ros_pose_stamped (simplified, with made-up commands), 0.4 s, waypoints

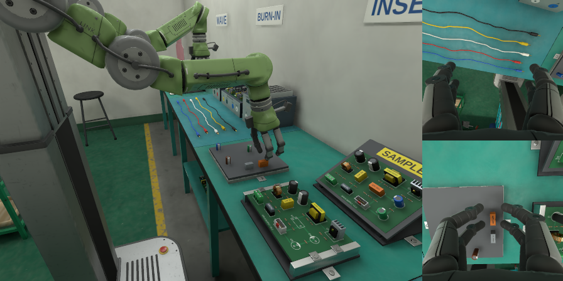R 512 -137 873, 24 0 -97, 0 -100 0, 30, tips 19 -23 147, 18 23 146, -18 23 146, -18 -23 146. L 429 348 1017, -1 0 -100, 18 -98 0, 126, tips 18 74 147, 18 -74 147, -18 -74 147, -18 74 147. Base. Camera 165 -694 1227, 25 86 -44, 96 -29 -3
right_pose: {position: {x: 0.5116, y: -0.1366, z: 0.8734}, orientation: {x: 0.993, y: -0.001, z: 0.120, w: 0.001}}
right_gripper: {position: 0.0299}
right_thumb: {thumb_x: 0.0185, thumb_y: -0.0230, thumb_z: 0.1466}
right_index: {index_x: 0.0184, index_y: 0.0229, index_z: 0.1464}
right_middle: {middle_x: -0.0184, middle_y: 0.0225, middle_z: 0.1464}
right_ring: {ring_x: -0.0184, ring_y: -0.0228, ring_z: 0.1465}
left_pose: {position: {x: 0.4295, y: 0.3484, z: 1.0165}, orientation: {x: -0.996, y: -0.090, z: 0.003, w: 0.001}}
left_gripper: {position: 0.1261}
left_thumb: {thumb_x: 0.0184, thumb_y: 0.0740, thumb_z: 0.1466}
left_index: {index_x: 0.0184, index_y: -0.0741, index_z: 0.1465}
left_middle: {middle_x: -0.0184, middle_y: -0.0741, middle_z: 0.1465}
left_ring: {ring_x: -0.0184, ring_y: 0.0741, ring_z: 0.1465}
base: {forward: 0.0000, left: 0.0000, turn_left: 0.000}

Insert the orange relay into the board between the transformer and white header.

right_pose: {position: {x: 0.5134, y: -0.1375, z: 0.8474}, orientation: {x: 0.993, y: -0.001, z: 0.120, w: 0.001}}
right_gripper: {position: 0.0303}
right_thumb: {thumb_x: 0.0185, thumb_y: -0.0234, thumb_z: 0.1465}
right_index: {index_x: 0.0184, index_y: 0.0230, index_z: 0.1463}
right_middle: {middle_x: -0.0184, middle_y: 0.0228, middle_z: 0.1465}
right_ring: {ring_x: -0.0184, ring_y: -0.0225, ring_z: 0.1461}
left_pose: {position: {x: 0.4294, y: 0.3485, z: 1.0165}, orientation: {x: -0.996, y: -0.090, z: 0.003, w: 0.002}}
